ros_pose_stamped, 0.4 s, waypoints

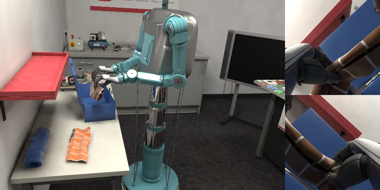R 435 -77 227, 65 4 -76, 76 5 65, 1, tips 16 40 123, 21 56 125, 4 57 125. L 436 91 226, 64 -4 -77, -77 5 -64, 0, tips 16 -47 125, 21 -62 126, 5 -61 126. Base. Camera 605 1512 768, -28 -88 -37, -96 28 6
right_pose: {position: {x: 0.4349, y: -0.0774, z: 0.2272}, orientation: {x: 0.643, y: 0.684, z: 0.252, w: 0.234}}
right_gripper: {position: 0.0008}
right_thumb: {thumb_x: 0.0159, thumb_y: 0.0404, thumb_z: 0.1229}
right_index: {index_x: 0.0212, index_y: 0.0557, index_z: 0.1246}
right_middle: {middle_x: 0.0040, middle_y: 0.0567, middle_z: 0.1248}
left_pose: {position: {x: 0.4364, y: 0.0913, z: 0.2262}, orientation: {x: -0.642, y: 0.687, z: -0.249, w: 0.233}}
left_gripper: {position: 0.0001}
left_thumb: {thumb_x: 0.0157, thumb_y: -0.0465, thumb_z: 0.1248}
left_index: {index_x: 0.0211, index_y: -0.0621, index_z: 0.1258}
left_middle: {middle_x: 0.0045, middle_y: -0.0611, middle_z: 0.1261}
base: {forward: 0.0000, left: 0.0000, turn_left: 0.000}

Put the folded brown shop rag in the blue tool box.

right_pose: {position: {x: 0.4349, y: -0.0766, z: 0.2273}, orientation: {x: 0.643, y: 0.684, z: 0.252, w: 0.235}}
right_gripper: {position: 0.0000}
right_thumb: {thumb_x: 0.0166, thumb_y: 0.0534, thumb_z: 0.1177}
right_index: {index_x: 0.0204, index_y: 0.0457, index_z: 0.1205}
right_middle: {middle_x: 0.0044, middle_y: 0.0523, middle_z: 0.1227}
left_pose: {position: {x: 0.4365, y: 0.0922, z: 0.2262}, orientation: {x: -0.642, y: 0.687, z: -0.249, w: 0.233}}
left_gripper: {position: 0.0000}
left_thumb: {thumb_x: 0.0171, thumb_y: -0.0658, thumb_z: 0.1172}
left_index: {index_x: 0.0206, index_y: -0.0497, index_z: 0.1216}
left_middle: {middle_x: 0.0047, middle_y: -0.0531, middle_z: 0.1230}
base: {forward: 0.0095, left: -0.0914, turn_left: 0.024}
